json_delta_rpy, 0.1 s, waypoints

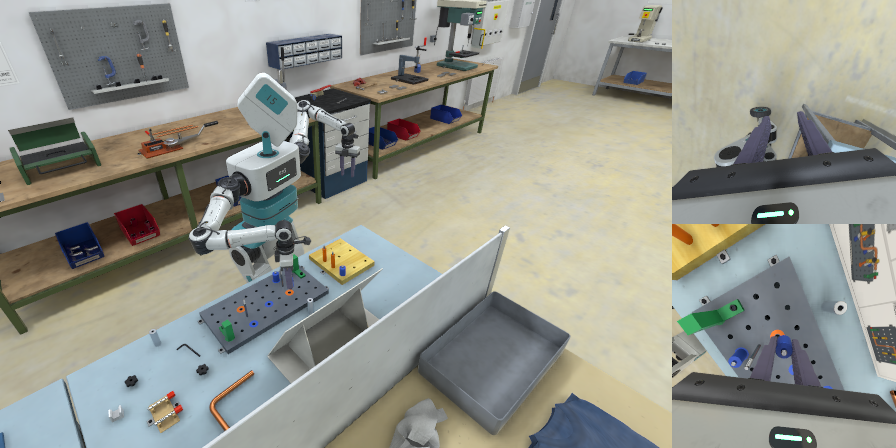R 438 -329 91, 0 0 -100, 64 -77 0, 27. L 202 470 183, 0 0 -100, 98 17 0, 50. Base. Camera 1253 -1160 1147, -47 68 -56, 83 56 -2

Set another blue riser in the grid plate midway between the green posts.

{"right": {"position": {"x": -32.5, "y": -71.3, "z": -18.5}, "rotation": {"roll": 0.0, "pitch": -0.2, "yaw": -3.7}, "grip": 0.00}, "left": {"position": {"x": -1.3, "y": 0.5, "z": -0.1}, "rotation": {"roll": 0.2, "pitch": -0.2, "yaw": -0.6}}}
